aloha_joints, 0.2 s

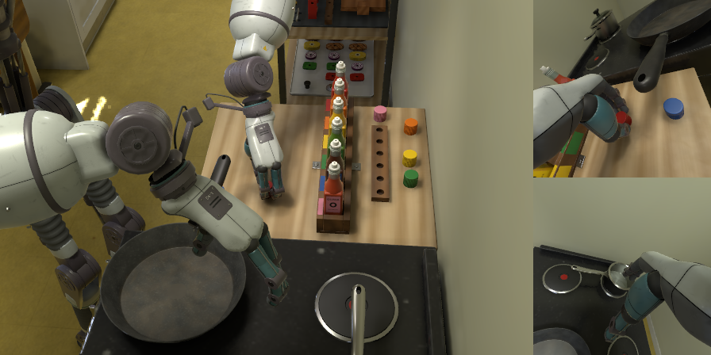R joints 100 49 -84 94 -116 71 -132, 805 -245 324, 0 0 -100, 100 0 0, 119, tips 21 -14 152, 30 130 154, 6 130 155. L joints 100 53 -123 119 36 -36 61, 573 145 28, 0 0 -100, -83 56 0, 23, tips 22 -36 153, 34 -78 154, 9 -80 154. Torso joints 555. Base. Camera 1191 -673 1084, -42 56 -71, 83 55 -5
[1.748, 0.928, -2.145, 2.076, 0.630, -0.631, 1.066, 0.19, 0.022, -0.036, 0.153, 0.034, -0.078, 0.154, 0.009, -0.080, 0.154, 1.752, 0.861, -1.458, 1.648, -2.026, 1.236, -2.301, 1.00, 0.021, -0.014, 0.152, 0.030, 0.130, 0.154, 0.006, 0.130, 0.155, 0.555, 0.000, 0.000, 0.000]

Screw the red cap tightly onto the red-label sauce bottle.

[1.747, 0.930, -2.141, 2.079, 0.629, -0.639, 1.074, 0.07, 0.023, -0.051, 0.149, 0.033, -0.069, 0.152, 0.009, -0.074, 0.152, 1.752, 0.861, -1.458, 1.648, -2.026, 1.236, -2.301, 1.00, 0.021, -0.014, 0.152, 0.030, 0.130, 0.154, 0.006, 0.130, 0.155, 0.555, 0.000, 0.000, 0.000]
